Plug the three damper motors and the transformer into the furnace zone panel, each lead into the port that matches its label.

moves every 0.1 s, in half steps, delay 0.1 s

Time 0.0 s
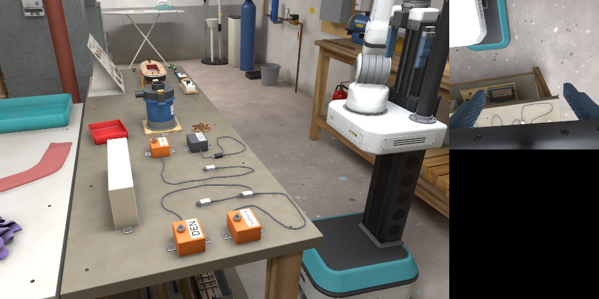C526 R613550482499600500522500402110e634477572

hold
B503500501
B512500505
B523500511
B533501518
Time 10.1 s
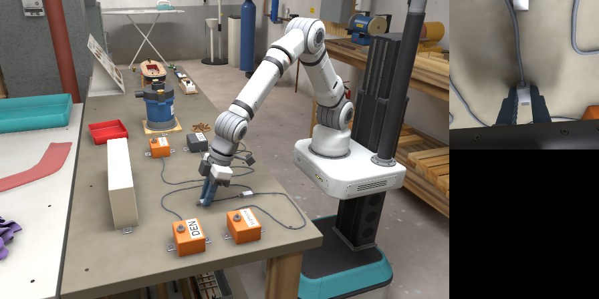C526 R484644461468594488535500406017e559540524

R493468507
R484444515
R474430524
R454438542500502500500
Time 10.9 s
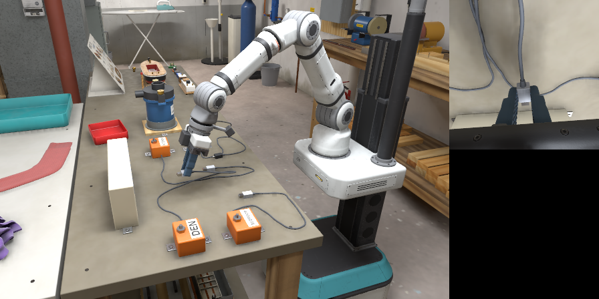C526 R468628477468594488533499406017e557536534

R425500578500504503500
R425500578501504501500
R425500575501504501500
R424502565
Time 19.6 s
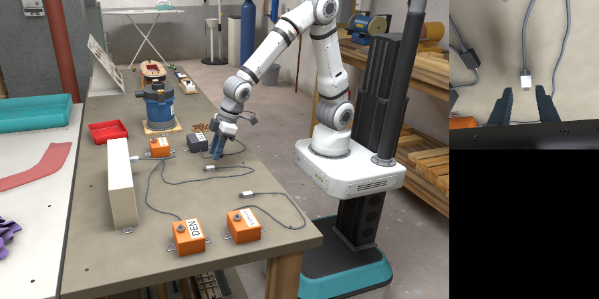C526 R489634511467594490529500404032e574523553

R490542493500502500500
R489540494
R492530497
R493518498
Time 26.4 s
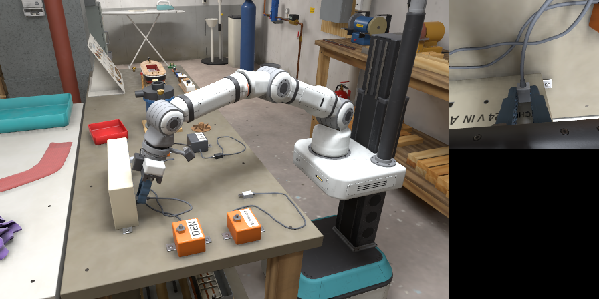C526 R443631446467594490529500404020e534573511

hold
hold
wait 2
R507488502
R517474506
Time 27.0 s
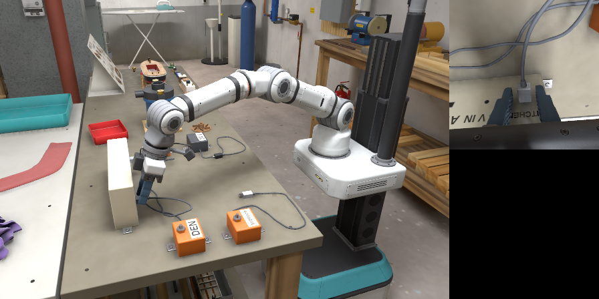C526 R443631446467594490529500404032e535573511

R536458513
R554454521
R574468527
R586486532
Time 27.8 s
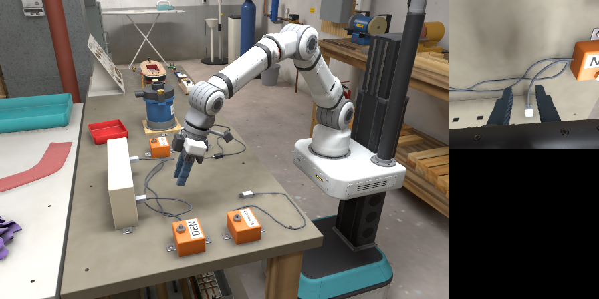C526 R470622456466593490529500404032e555542523

R592502535
R592504535
R592508535
R592514532
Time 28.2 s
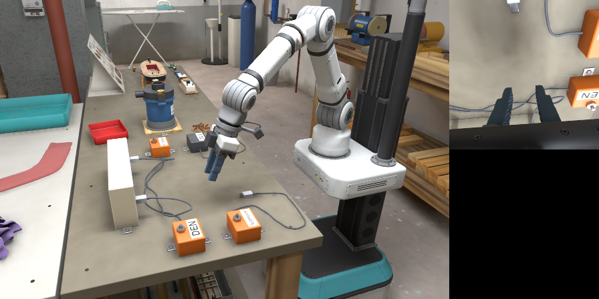C526 R490623463466594490529500404032e568531531

R586522532501502499500
R579530530
R564534522
R549532518
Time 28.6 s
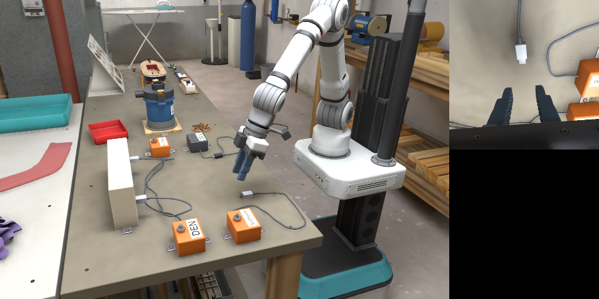C526 R509628469466594490528500404032e579525538

R533524513
R522516509
R513508505
hold
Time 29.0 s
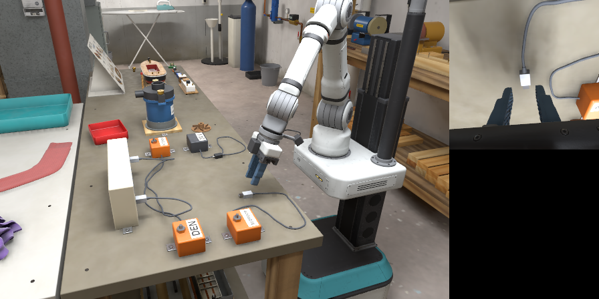C526 R518633472466594490528500404032e582524539

hold
hold
R494516497
R489532494
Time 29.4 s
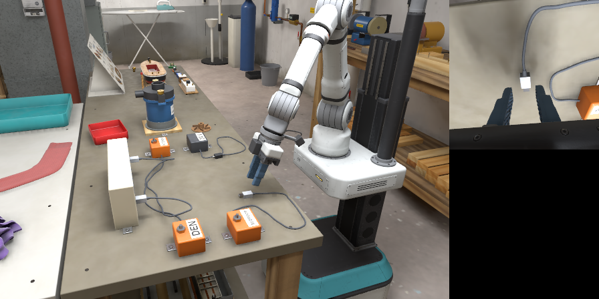C526 R518634472467594490528500404032e582524539

R486542494501498499500
R486540494
R490530495
R494518497
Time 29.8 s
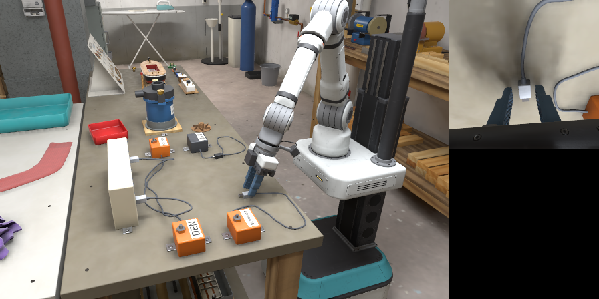C526 R515642471467594491529501404032e577527534

R497508500
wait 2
R500498500500500500468
hold
R500500500
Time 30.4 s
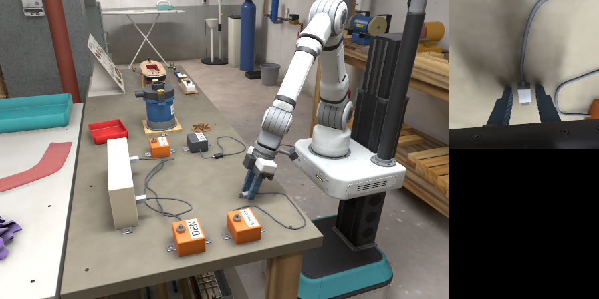C526 R515644470467594491529501404032e576528532

hold
hold
hold
hold
hold
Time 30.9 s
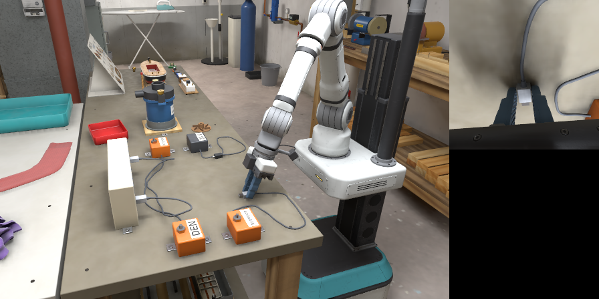C526 R515644470467594491529501404018e576528532

hold
hold
R497486500
R493468501
R487444504
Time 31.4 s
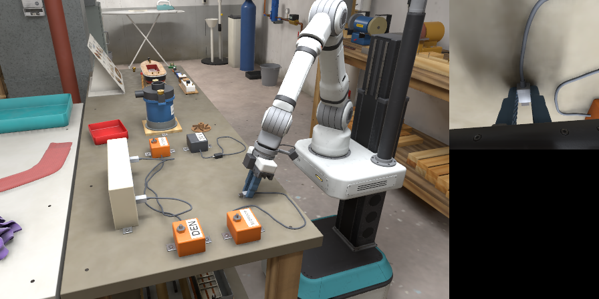C526 R514643470467594491529501404017e576528533

R480428505
R463424510
R441434516500498500500
R421458521
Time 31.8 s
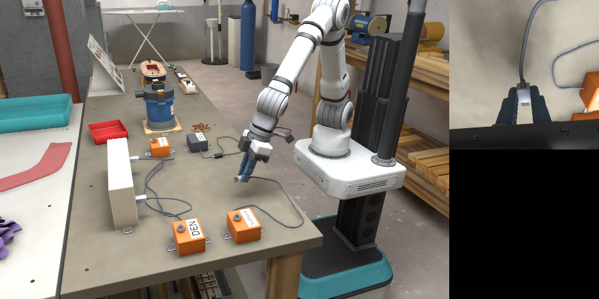C526 R509629472467594491529500404017e579525539

R408482524499500501500
R401498526
R401500526
R401500526
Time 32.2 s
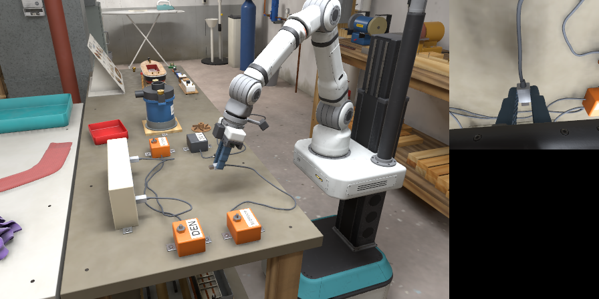C526 R491623477467594490529500404017e571527540

R403500527
R403500527
R403498527
R403500527
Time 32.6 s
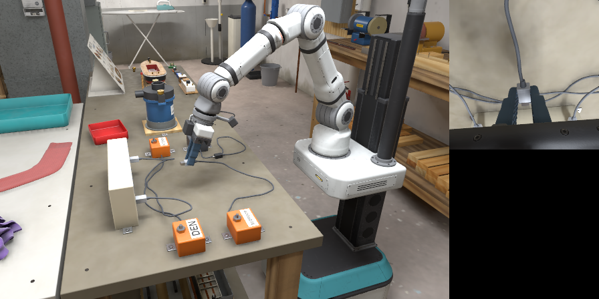C526 R469623484467594490529500404017e559533538

R404502526
R410508520500500503500
R419516515
R436524507
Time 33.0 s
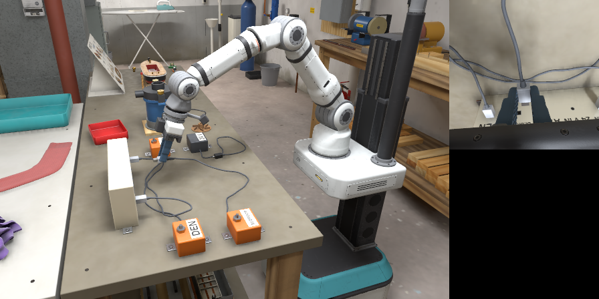C526 R448624489467594490529500404017e546541538

R453530499
R472524496
R486516497
R494506500
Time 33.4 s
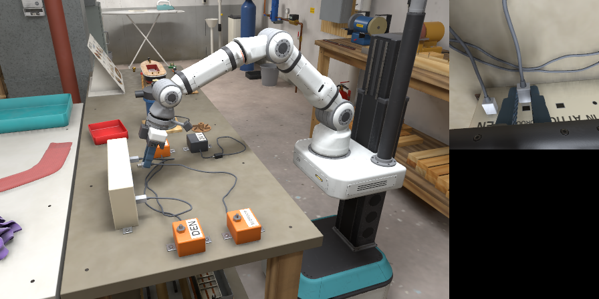C526 R438630490467594490529500404017e537549536

R499502499
hold
hold
hold
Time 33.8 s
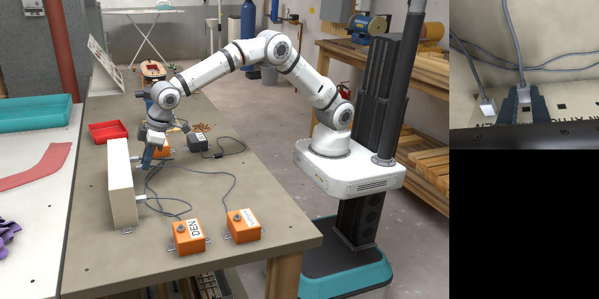C526 R437631490466594490529500404017e537550535

R497498500
R492498497499500499500
R489500497
R489500497
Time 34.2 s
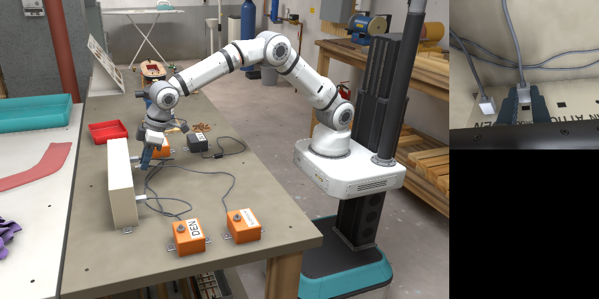C526 R435631489467594490529500404017e536551535

R492500497
R492500497
R490500498
R490498498
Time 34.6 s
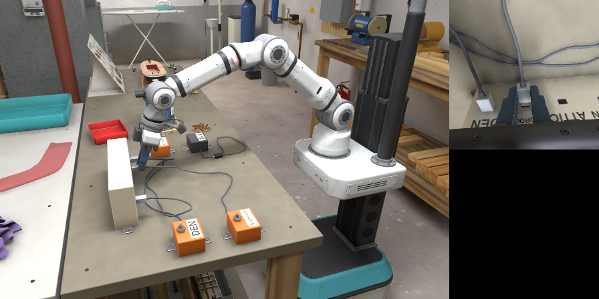C526 R433631489467594489529500404017e534553535

R489500497
R487500495
R487500495
R487500495
